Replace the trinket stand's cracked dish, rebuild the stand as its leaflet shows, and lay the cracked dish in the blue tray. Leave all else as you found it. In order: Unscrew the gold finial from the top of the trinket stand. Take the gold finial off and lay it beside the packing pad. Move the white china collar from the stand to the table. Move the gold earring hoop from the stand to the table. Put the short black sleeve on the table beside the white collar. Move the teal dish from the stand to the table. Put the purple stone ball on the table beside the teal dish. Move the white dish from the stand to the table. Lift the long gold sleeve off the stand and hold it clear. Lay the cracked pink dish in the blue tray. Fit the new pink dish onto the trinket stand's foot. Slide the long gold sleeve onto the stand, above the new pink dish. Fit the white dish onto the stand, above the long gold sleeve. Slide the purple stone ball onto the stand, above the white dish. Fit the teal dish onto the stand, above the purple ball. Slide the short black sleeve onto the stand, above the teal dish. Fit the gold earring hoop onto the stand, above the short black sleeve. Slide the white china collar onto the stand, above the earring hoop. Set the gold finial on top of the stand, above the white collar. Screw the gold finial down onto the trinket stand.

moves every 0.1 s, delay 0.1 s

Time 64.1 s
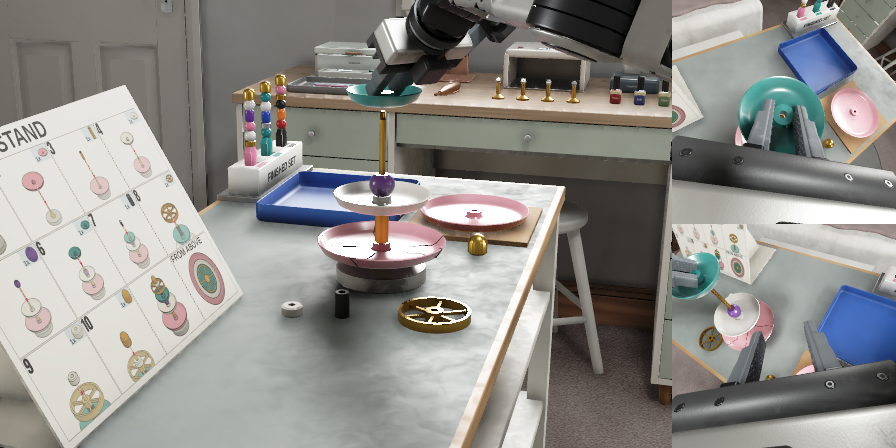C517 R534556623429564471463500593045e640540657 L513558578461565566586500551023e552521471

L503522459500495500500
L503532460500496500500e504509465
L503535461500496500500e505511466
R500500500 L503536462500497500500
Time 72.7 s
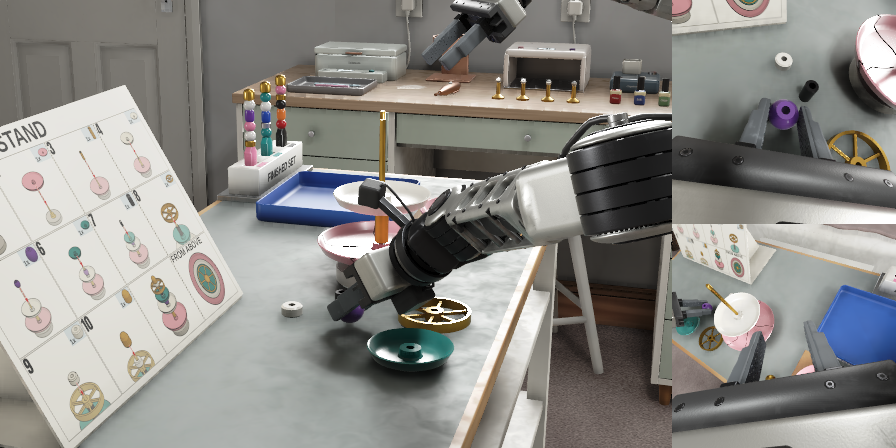C517 R534556623429564471463500593045e640540657 L502615534447564555572500569032e555552441

hold
L500501500
hold
hold
L500501500500500500520
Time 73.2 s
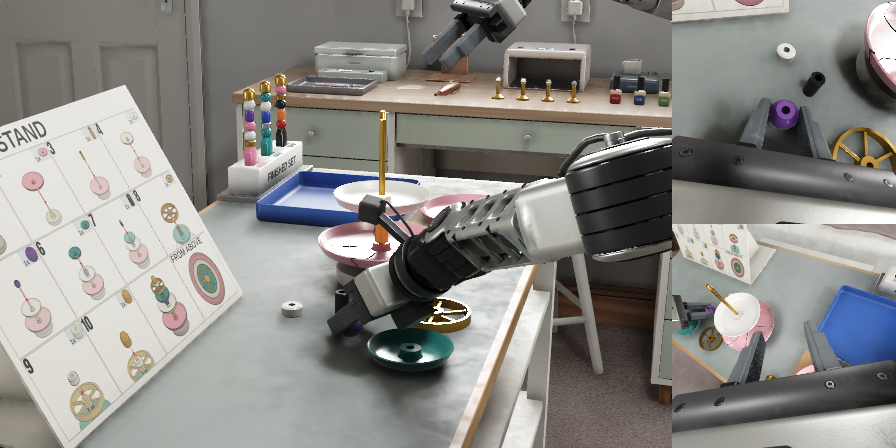C517 R534556623429564471463500593045e640540657 L502618534447564555572500569032e555555441

hold
hold
hold
L503495497
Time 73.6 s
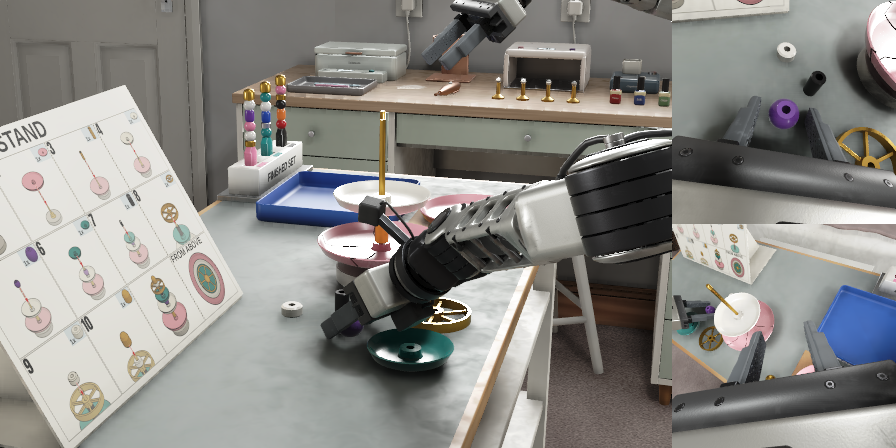C517 R534556623429564471463500593045e640540657 L502618534447564555572500569052e555555441

L508487492
L512476494500501500494e505483488
L514465503500503500500e502475493
L513460516500504500500e498471503
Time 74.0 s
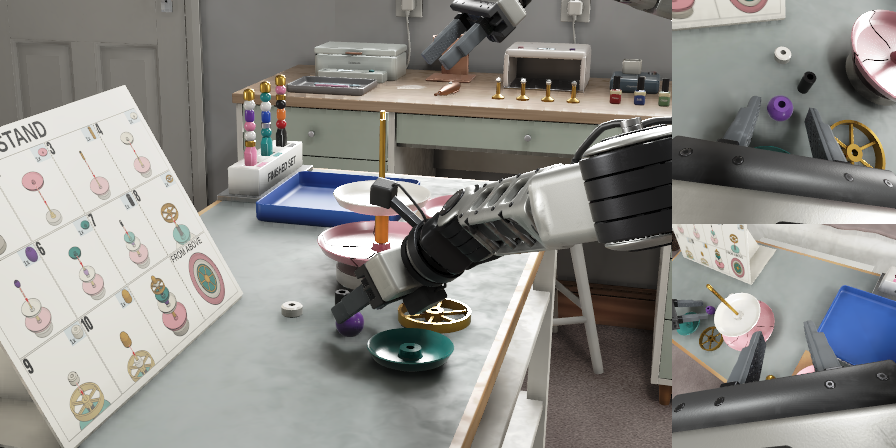C517 R534555622429564471463500593045e640540657 L506611532447564556573500568046e557551438

L511460526500505499500
L510462534500506499500
L509467538500505500500
L510473543500506500500e490481532
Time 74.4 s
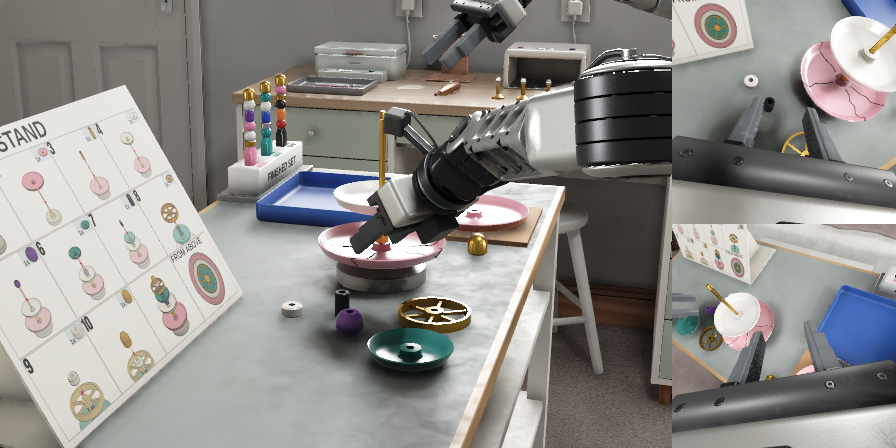C517 R534556623429564471463500593045e640540657 L510594544452564560578500562046e555540442

L511479546500508500500e490484537
L511485546500508500500e492487536
L511491544500507500500
L509496536500506500500
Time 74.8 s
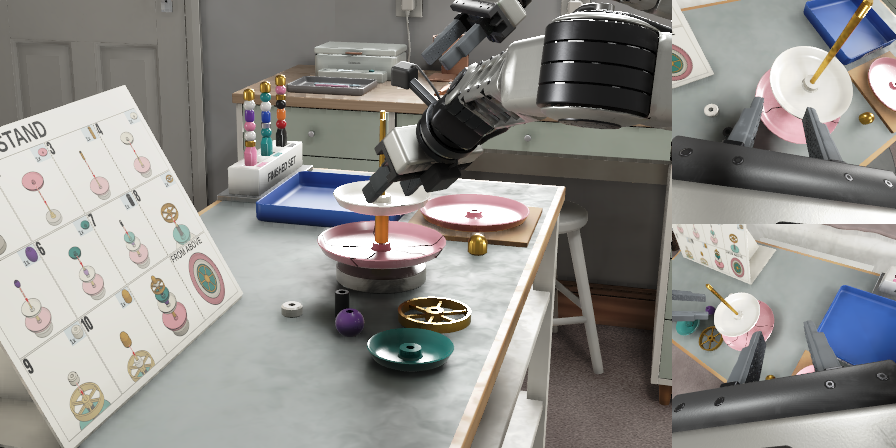C517 R534556623429564471463500593045e640540657 L515586563459565564584500554046e551533457

L506498525500504500500
L503499514
hold
L500500501
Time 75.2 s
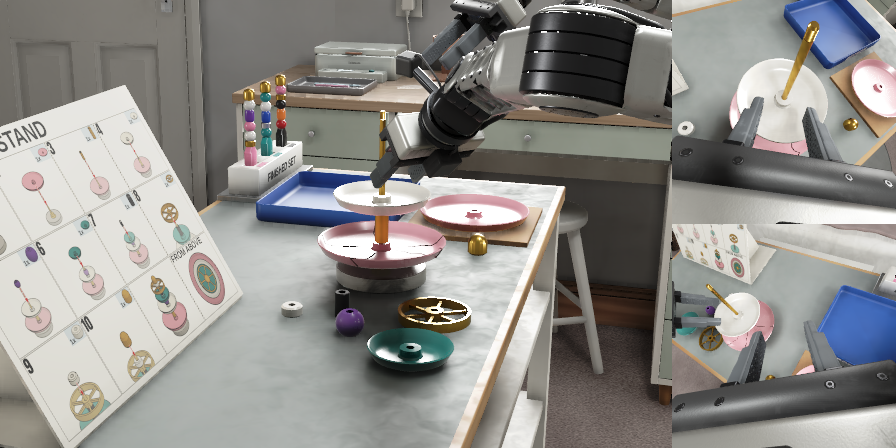C517 R534556623429564471463500593045e640540657 L517585573462565566587500550046e549532467

hold
hold
L497506506
L493512512
L491516515
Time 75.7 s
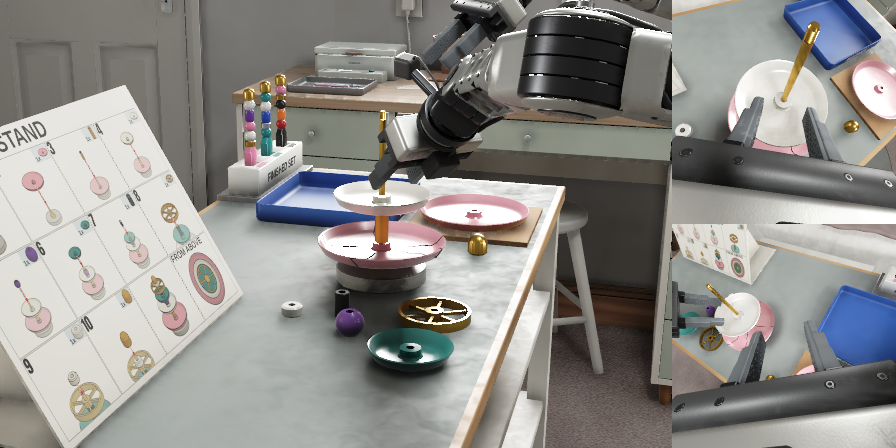C517 R534556622429564471463500593045e640540657 L517587575462565566587500550046e549533468

L491515515
L494511511e499506514
L497506506e500501507
hold
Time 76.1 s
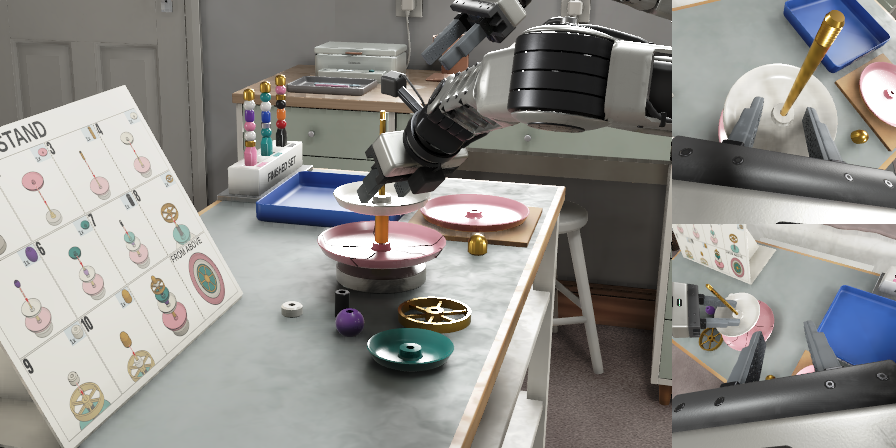C517 R534556623429564471463500593045e640540657 L513592580462565566587500550046e548537475

L499500500
L499500500500500500466
hold
hold
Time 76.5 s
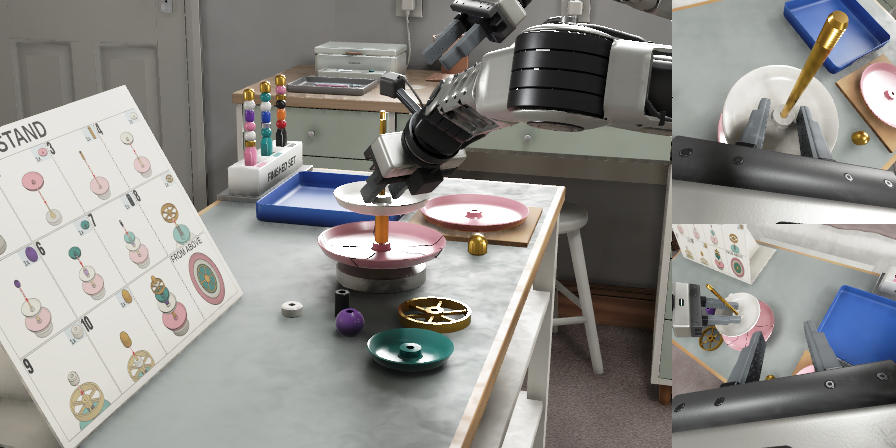C517 R534556623429564471463500593045e640540657 L513592580462565566587500550023e548537476

hold
L500498500
L500490500
L500478500
L500464500
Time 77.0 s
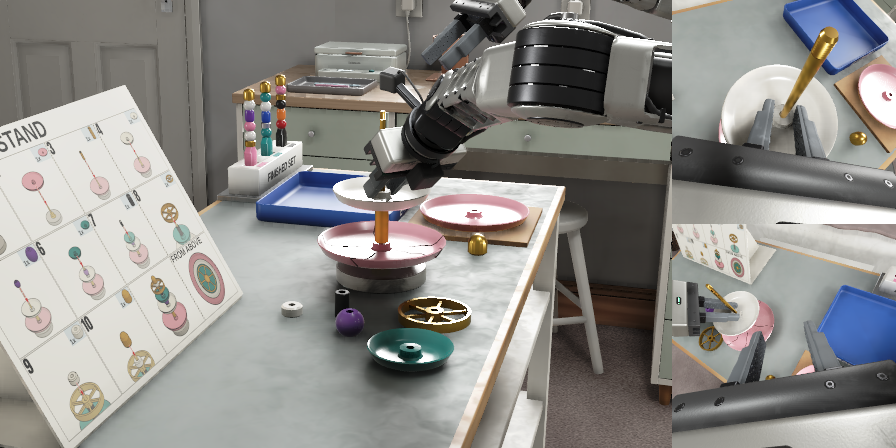C517 R534556623429564471463500593045e640540657 L513590580462565566587500550023e548536476

L500455500e505476497
L500451500e507474496
L500452500e507477497
L500457500e506481498
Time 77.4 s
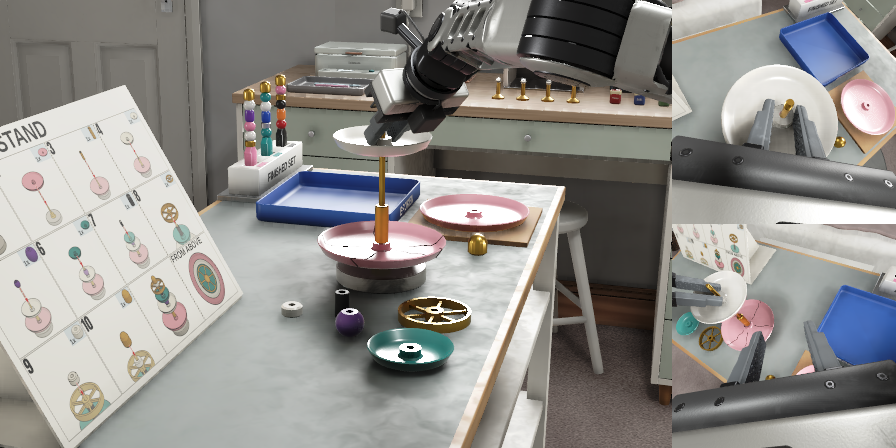C517 R534556623429564471463500593045e640540657 L513571580462565566587500550023e550527474

L500463498
L495466491501496501500
L490472481501492500500
L484490469500489500500
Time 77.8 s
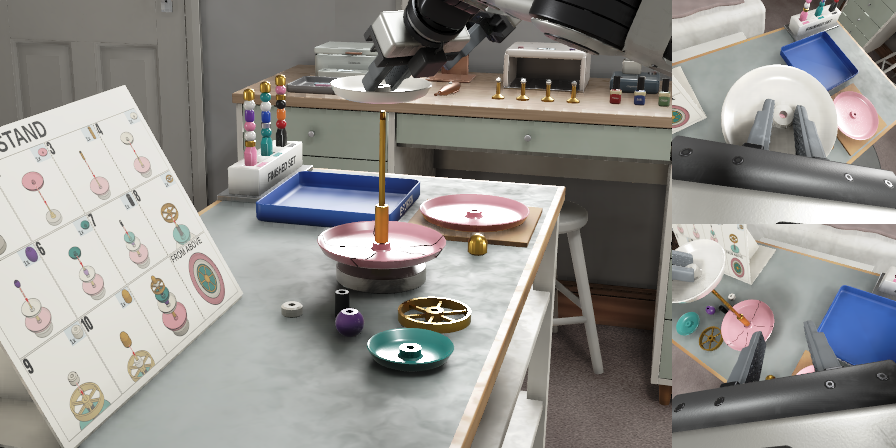C517 R534556623429564471463500593045e640540657 L512555578459564565585500553023e553520473

L480508461500488500500
L479523460500489500500
L481530462500492500500
L482534464500493500500e500512477
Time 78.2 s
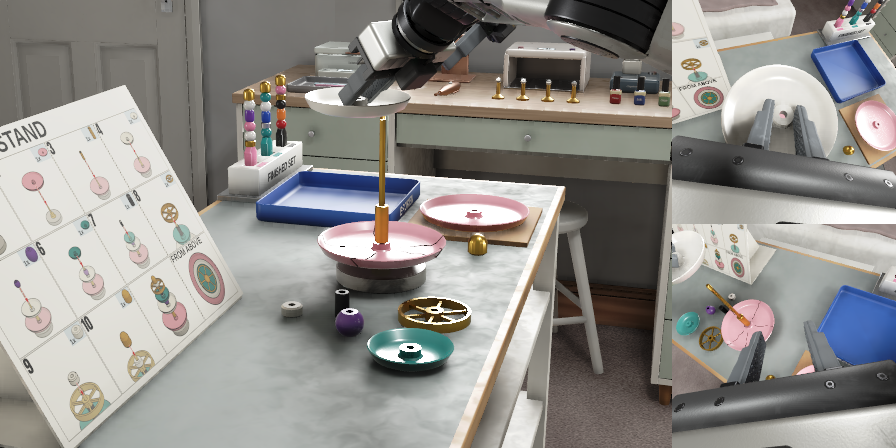C517 R534556622429564471463500593045e640540657 L504559562449564558575500566023e554519463

L482535465500494500500e501512478
L483535466500494500500
L483535465500494500500
L483535465500494500500
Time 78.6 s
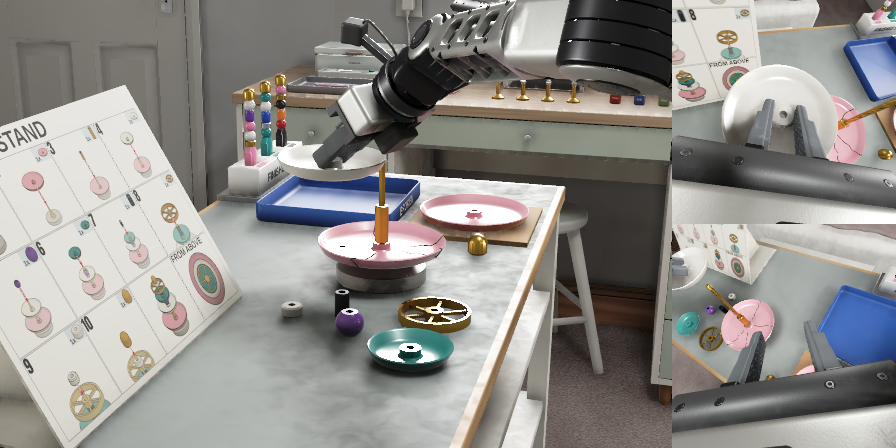C517 R534556623429564471463500593045e640540657 L496575546444564553569500573023e554525453

L482535465500494500500
L482535465499494500500
L483534465500494500500e503518485
L483534465500494500500e503518487
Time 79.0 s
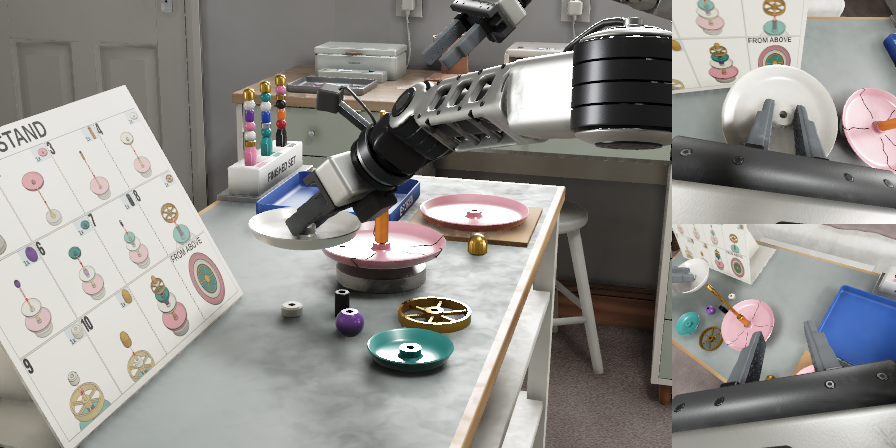C517 R534556623429564471463500593045e640540657 L488590531440564547562500579023e554534445

L483535466500494500500e502519490
L485538470500495500500e502520492
L489540476500496500500
L494536486
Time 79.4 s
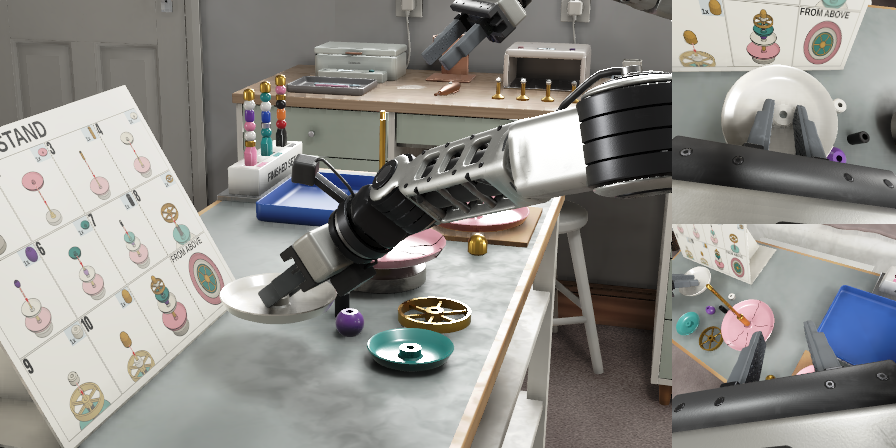C517 R534556623429564471463500593045e640540657 L482606517436564543556500583023e556542440

L497529494
L499520499
L500511500
L501504501
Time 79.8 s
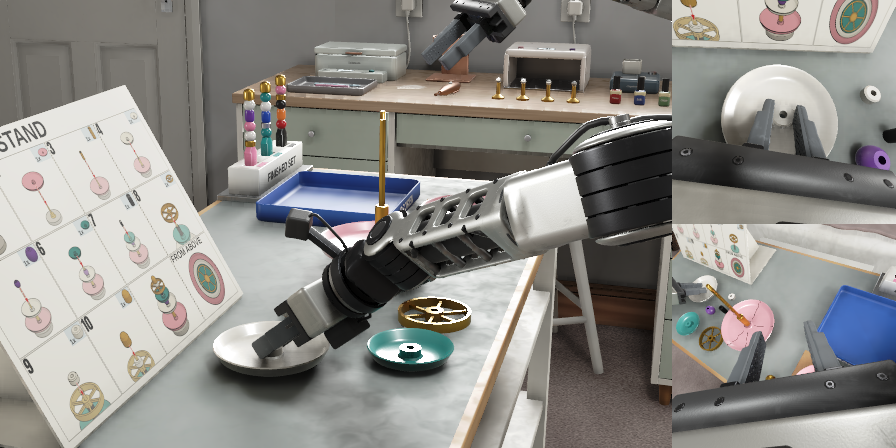C517 R534556623429564471463500593045e640540657 L480617515436564542555500584023e556551440

hold
hold
L500501500500500500519
hold
hold
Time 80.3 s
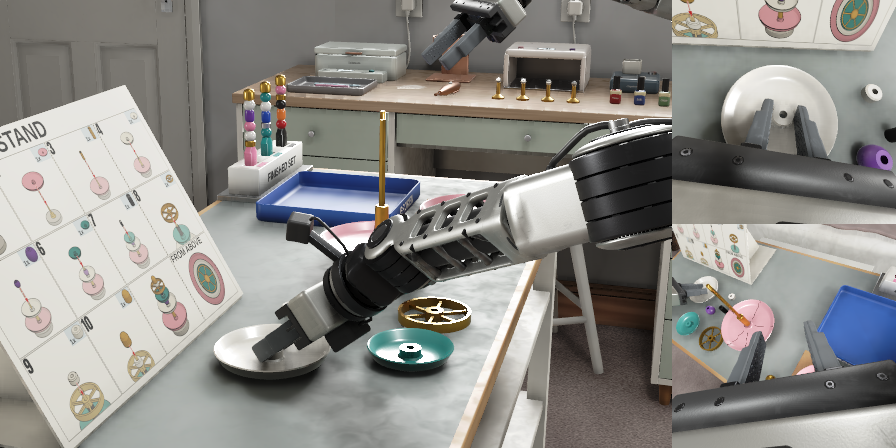C517 R534556623429564471463500593045e640540657 L480618515436564542555500584041e556552440

hold
L504495498
L510486494
L518479499500502500500e506485487
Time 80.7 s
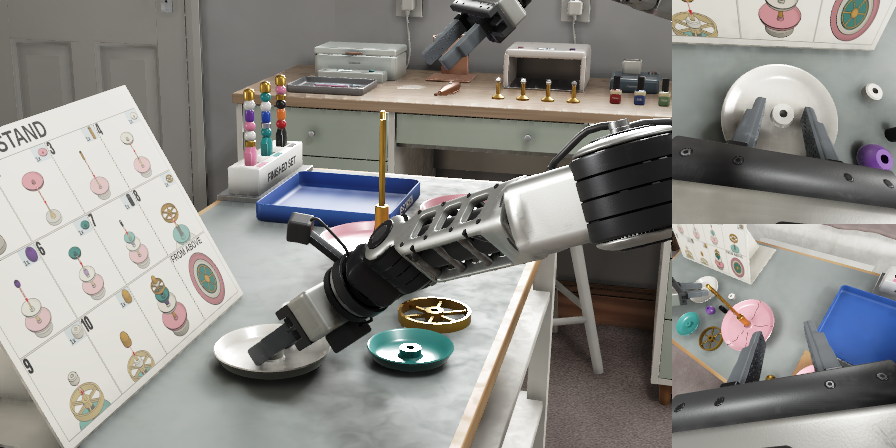C517 R534556623429564471463500593045e640540657 L480618515436564542555500584042e556552439

L525476515500505500497
L527478532500508500500
L525481543500510500500
L524484547500511500500e489488522
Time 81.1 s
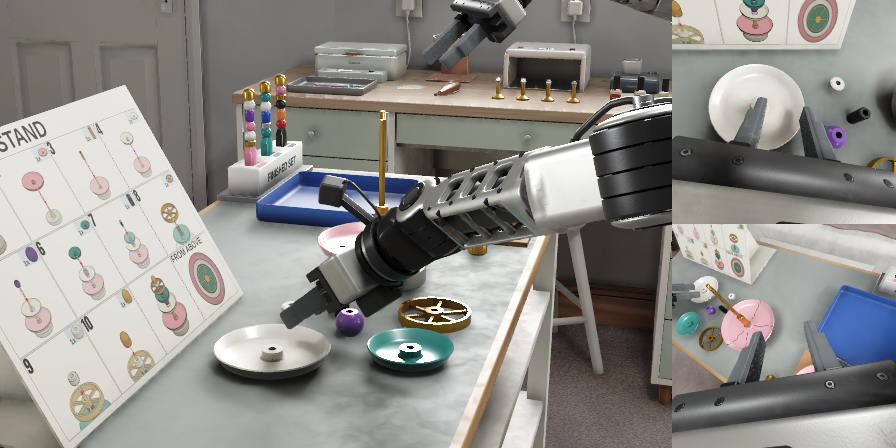C517 R534556623429564471463500593045e640541657 L490608520439564546560500580039e557546436

L524485548500511500500
L525485548500510500500
L525486547500511500500e490489528
L524485547500511500500
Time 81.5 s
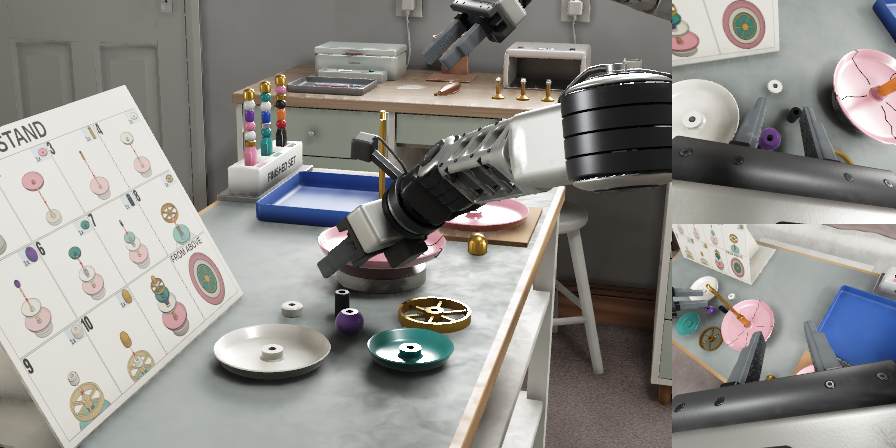C517 R534556623429564471463500593045e640540657 L501601541447564555572500569039e553542446

L524484547500511500500
L524486546500510500500
L521486542500509500500e496488530
L518489535500508500500
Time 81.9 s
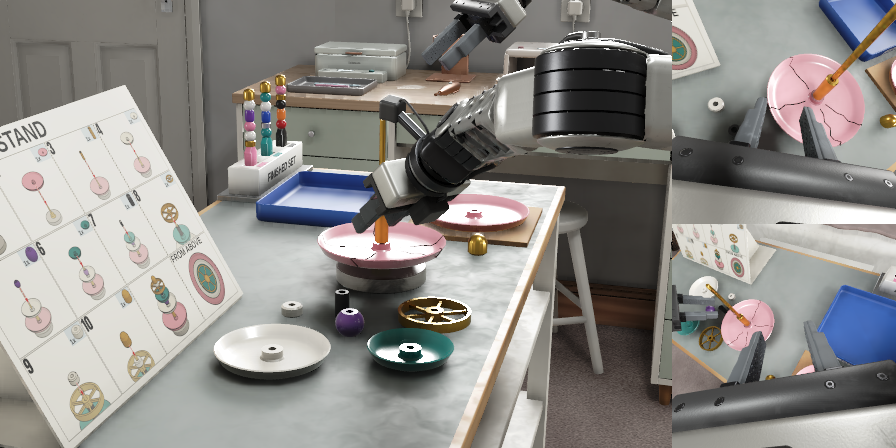C517 R534556623429564471463500593045e640540657 L512595561456564563582500557039e549538459

L513492524500506500500
L507496513
L502498505
hold
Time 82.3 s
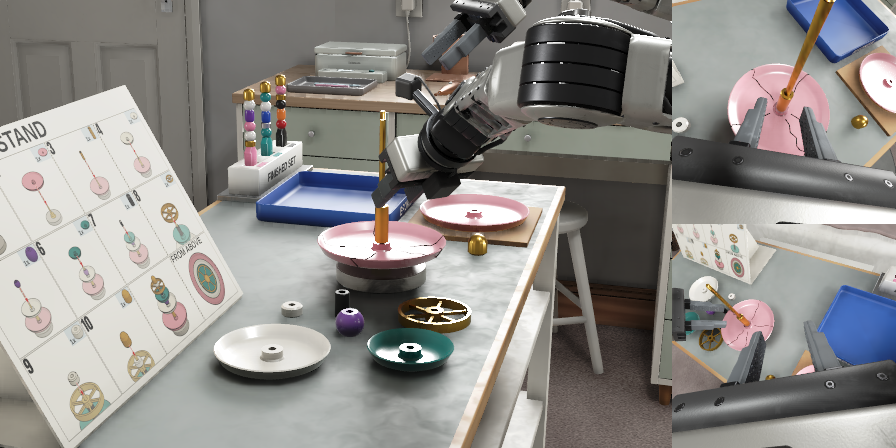C517 R534556623429564471463500593045e640540657 L517591572462564566587500550039e549535468

hold
hold
L497506506
L493512513
L491516516500501500500
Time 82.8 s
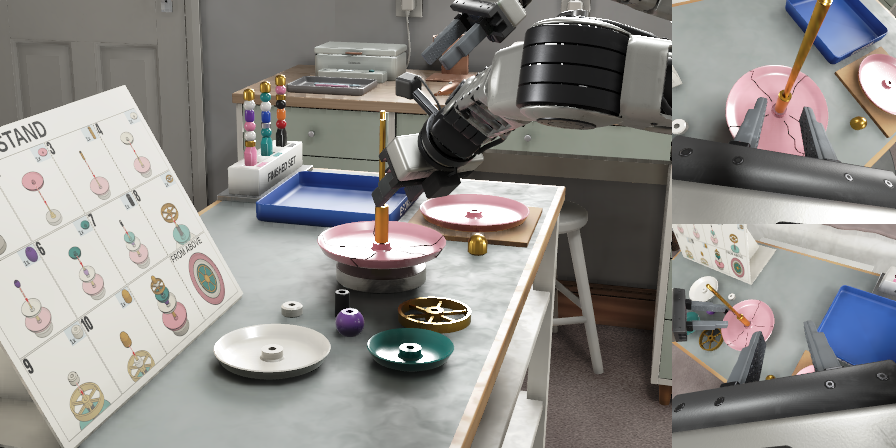C517 R534556622429564471463500593045e640540657 L517592574462564566587500550039e548536469

L492515514
L494511510
L496505506
L498502503
